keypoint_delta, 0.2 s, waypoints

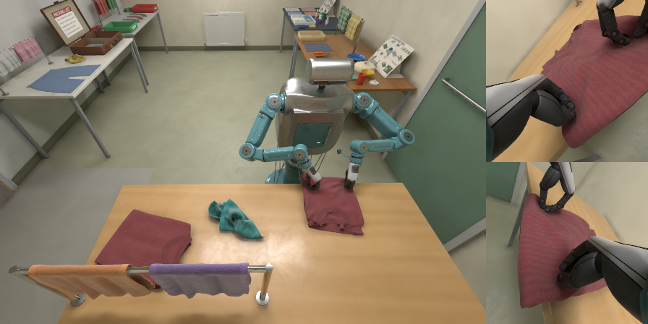R 370 971 757, 0 100 0, 71 0 -71, 6, tips 15 36 124, 21 57 125, 4 57 125. L 565 971 762, 0 100 4, 17 -4 98, 1, tips 15 -39 123, 21 -53 125, 4 -56 125. Base. Camera 1793, 0 72 70, 100 1 0

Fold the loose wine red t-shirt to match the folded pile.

R499502501498500503504500496t500498501i501501500m500500500 L499501500503499515501501507t500502500i500499501m500500500 B500500500
